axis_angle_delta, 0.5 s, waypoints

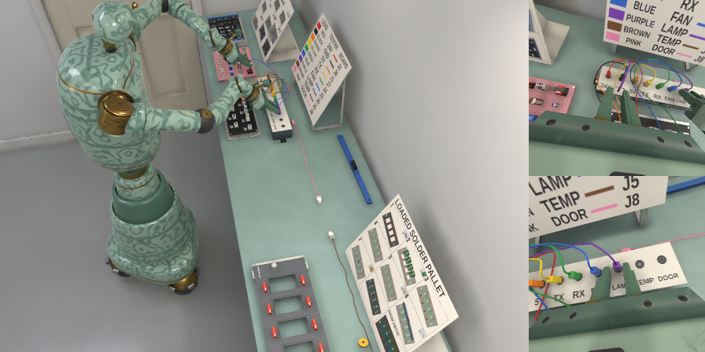R 643 68 79, 71 -1 -71, 0 -100 1, 22. L 570 293 168, 69 1 -72, 1 -100 -1, 15. Base. Camera 374 -1587 1448, 8 68 -73, 98 -17 -5

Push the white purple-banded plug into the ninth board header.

right position: -3.3 -2.7 7.9; rotation: -0.58 0.64 0.50 3.5
left position: -0.2 -0.4 0.0; gripper: 0.0
base: 0.0 0.0 0.0
